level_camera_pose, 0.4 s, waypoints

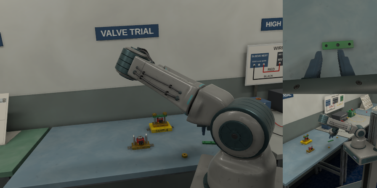R 289 414 856, 9 86 50, 98 0 -18, 29. Base. Camera 489, -1 24 97, 100 6 0
R572603464509586550598500482029 B500500500

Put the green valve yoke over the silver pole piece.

R578609464510585552598500481029
